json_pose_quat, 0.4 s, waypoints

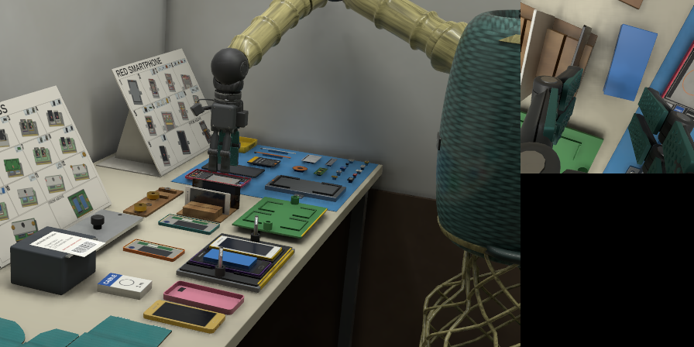R 687 -105 898, 1 1 -100, -12 -99 -1, 60. Base. Camera 373 1862 1494, 11 -95 -30, -99 -13 7
{"arm": {"position": [0.687, -0.105, 0.898], "rotation": [0.004, -0.998, 0.061, -0.003], "gripper": 0.060}, "base": [0.000, 0.000, 0.000]}

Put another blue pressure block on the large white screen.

{"arm": {"position": [0.694, -0.127, 0.866], "rotation": [-0.001, -0.998, 0.055, -0.002]}}
